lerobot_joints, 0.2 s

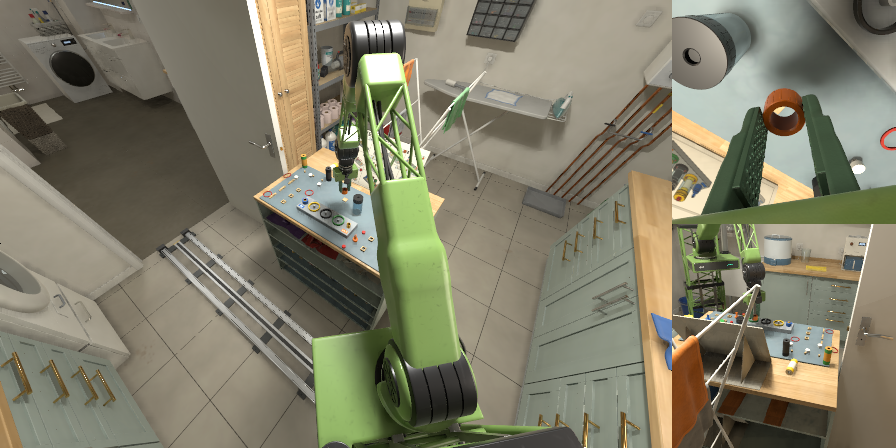R joints -1 53 100 0 26 -9, 889 18 965, 1 0 -100, -17 99 0, 31. Torso joints 842. Base. Head -8 50. Camera 16 184 1759, 64 -9 -77, -14 -99 0
{"j1.pos": -1.3, "j2.pos": 53.3, "j3.pos": 100.2, "j4.pos": 0.1, "j5.pos": 26.1, "j6.pos": -8.7, "grip.pos": 29, "t1.pos": 841.6, "forward.pos": 0.0, "left.pos": 0.0, "turn_left.pos": 0.0, "pan.pos": -7.9, "tilt.pos": 49.9}

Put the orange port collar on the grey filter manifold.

{"j1.pos": -1.5, "j2.pos": 50.9, "j3.pos": 109.1, "j4.pos": 0.2, "j5.pos": 20.1, "j6.pos": -8.6, "grip.pos": 0, "t1.pos": 841.6, "forward.pos": 0.0, "left.pos": 0.1, "turn_left.pos": 0.0, "pan.pos": -7.8, "tilt.pos": 50.0}
